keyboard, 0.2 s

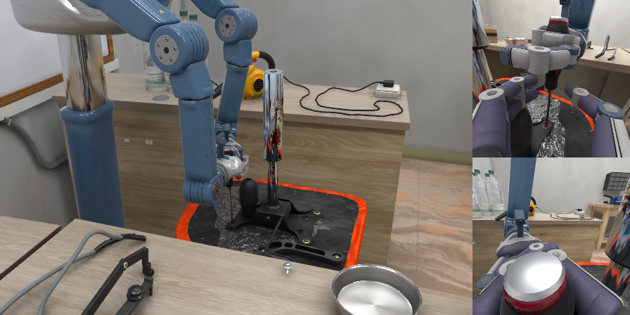R 0 529 1186, 36 0 93, 93 -8 -36, 0, tips 0 2 138, 12 -32 63, -12 -32 62. L -31 581 1159, 6 10 -99, -100 0 -6, 38, tips 0 28 146, 12 -27 147, -12 -27 147. Camera 1364, -1 42 91, 100 2 0

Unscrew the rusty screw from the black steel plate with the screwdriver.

R> middle 0 1 0 L> d1 f1 s14 x1
